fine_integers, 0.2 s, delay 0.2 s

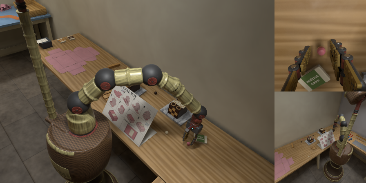R 443 -570 80, 0 0 -100, 24 97 0, 43. Base. Camera -502 -670 1222, 66 38 -65, 54 -84 7
44348,-56986,8035,-3758,-31146,-47,4279,0,0,0

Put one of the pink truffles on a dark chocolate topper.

47170,-57614,3653,-3756,-31148,-52,4279,-15,-1,0
